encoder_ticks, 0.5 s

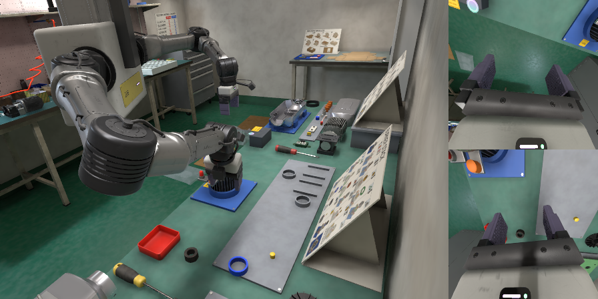R joints 75 61 -103 125 74 -57 -5, 384 -221 167, 1 29 -96, 94 -33 -9, 67. L joints 90 58 -108 126 79 -76 48, 401 250 232, 0 0 -100, -38 -92 0, 94. Torso joints 451. Base. Camera 430 -943 637, -5 89 -45, 100 2 -8
2900,2740,872,3468,2895,1397,1996,67,3076,2703,816,3487,2951,1187,2590,94,451,0,0,2048

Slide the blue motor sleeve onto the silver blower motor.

2919,2687,771,3309,2856,1149,2007,67,3076,2703,816,3487,2950,1187,2590,94,451,0,0,2048
